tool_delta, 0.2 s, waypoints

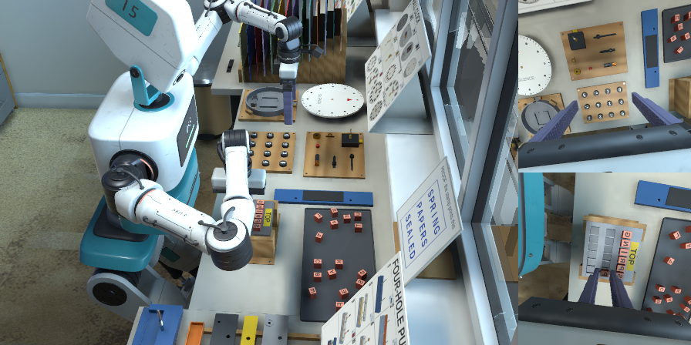R -93 1099 1169, 0 100 0, 99 0 -12, 25. L 48 1012 1578, 0 100 0, -12 0 -99, 128. Base. Camera 1958, -3 62 78, 100 5 0

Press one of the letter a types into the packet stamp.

R502505484500500507503 L500500500
